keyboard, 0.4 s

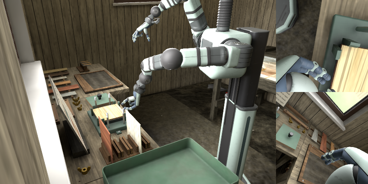R 18 250 1438, 0 100 0, -100 0 -8, 81, tips 13 -11 103, 20 89 104, 5 90 105, -9 34 56. L -91 538 1055, -91 41 5, -41 -91 -4, 17, tips 13 -25 105, 20 -53 105, 6 -58 107, -8 -34 55. Base. Camera 611, -1 40 92, 100 3 0

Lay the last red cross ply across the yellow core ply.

L> d2 r74 s30 k9 e19 j8 z4 middle -1 3 -1
